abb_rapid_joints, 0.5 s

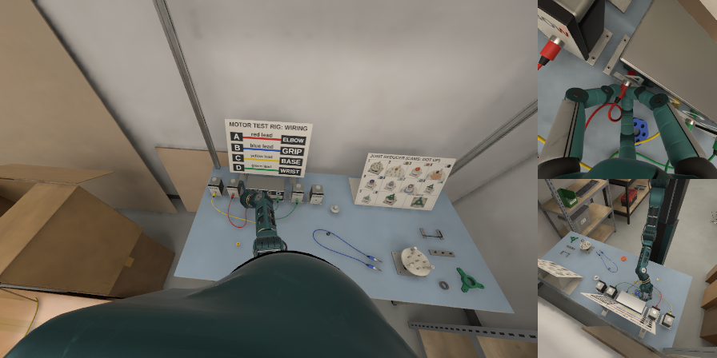R joints -22 22 49 53 -47 55, 555 250 53, 54 15 -83, 26 -96 0, 4, tips 0 -20 150, 5 3 153, -5 3 152. Torso joints 806. Base. Camera 96 19 912, 57 17 -80, 29 -96 0
MoveAbsJ [-21.8,22.5,48.9,53.3,-47.3,54.5], vmax, fine, tool0;
g_MoveTo 4.1;
Set_thumb [0.0,-19.7,150.1];
Set_index [5.2,3.0,153.2];
Set_middle [-4.6,2.7,152.0];
Set_torso [806.1];
Set_base [0.0,0.0,0.0];

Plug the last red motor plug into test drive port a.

MoveAbsJ [-22.5,20.4,52.1,52.7,-46.1,55.8], vmax, fine, tool0;
g_MoveTo 30.0;
Set_thumb [0.0,3.2,137.9];
Set_index [-29.6,-16.9,120.3];
Set_middle [28.2,-16.2,121.1];
Set_base [0.1,0.0,0.0];
